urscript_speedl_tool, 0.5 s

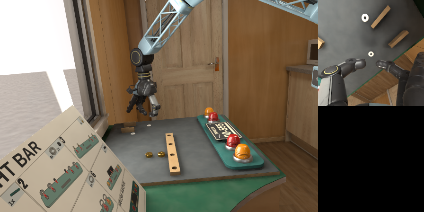R -80 314 1018, 0 100 0, -66 0 75, 24, tips 0 -25 158, 30 123 158, 0 22 160, -30 123 158. Base. Camera 381, -2 26 97, 100 9 0

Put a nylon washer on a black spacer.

speedl(in_tool([0.000, 0.001, 0.019, 0.00, 0.00, 0.00]), a=5)
rq_move(215)
set_thumb([0.000, 0.000, 0.000])
set_index([0.000, 0.000, 0.000])
set_middle([0.000, 0.000, 0.000])
set_ring([0.000, 0.000, 0.000])
set_base([0.000, 0.000, 0.000])
